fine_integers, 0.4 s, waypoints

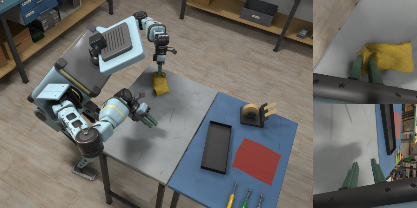R 517 -141 898, 77 0 -64, 64 0 77, 30. L 414 290 847, 11 -33 -94, 28 -90 35, 16. Base. Camera 757 -1000 2061, -17 64 -75, 94 32 6
51705,-14133,89810,17019,16966,7990,2971,41365,29035,84696,27602,4248,913,1596,0,0,0

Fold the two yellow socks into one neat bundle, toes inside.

51704,-14130,89813,17019,16965,7989,2971,40593,31500,85604,27614,4243,913,4996,-5,-9,0
